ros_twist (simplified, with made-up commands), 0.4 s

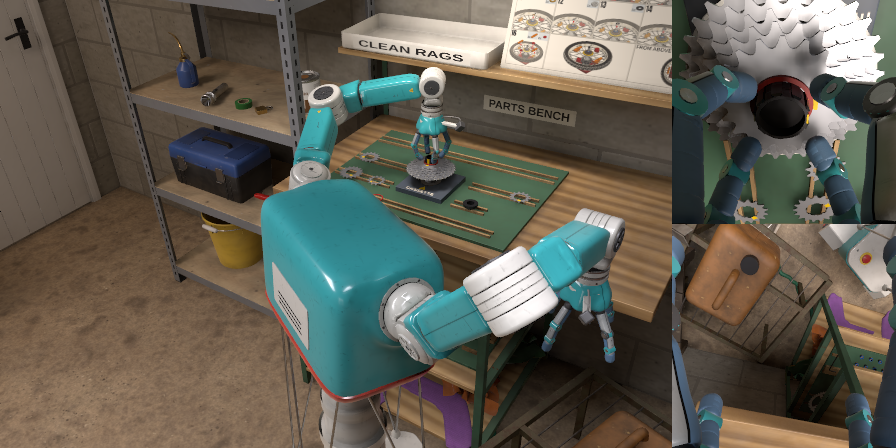R 294 -383 1002, 0 0 -100, 0 100 0, 126, tips 0 -73 123, 72 0 123, 0 72 123, -72 0 123. L 476 380 976, -1 0 -100, -30 -96 0, 45, tips 0 29 124, 29 0 124, 0 -30 124, -29 0 124. Base. Camera -417 -983 1824, 33 77 -55, 90 -44 -7

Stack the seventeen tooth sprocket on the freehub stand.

right_twist: {linear: {x: 0.000, y: 0.000, z: 0.000}, angular: {x: 0.00, y: 0.00, z: 0.00}}
right_gripper: {position: 0.126}
right_thumb: {thumb_x: 0.000, thumb_y: 0.000, thumb_z: 0.000}
right_index: {index_x: 0.000, index_y: 0.000, index_z: 0.000}
right_middle: {middle_x: 0.000, middle_y: 0.000, middle_z: 0.000}
right_ring: {ring_x: 0.000, ring_y: 0.000, ring_z: 0.000}
left_twist: {linear: {x: -0.103, y: 0.124, z: 0.040}, angular: {x: 0.00, y: 0.00, z: 0.00}}
left_gripper: {position: 0.083}
left_thumb: {thumb_x: 0.000, thumb_y: 0.040, thumb_z: -0.002}
left_index: {index_x: 0.036, index_y: 0.000, index_z: -0.002}
left_middle: {middle_x: 0.000, middle_y: -0.037, middle_z: -0.002}
left_ring: {ring_x: -0.039, ring_y: 0.000, ring_z: -0.002}
cmd_vel: {linear: {x: 0.000, y: 0.000}, angular: {z: 0.000}}
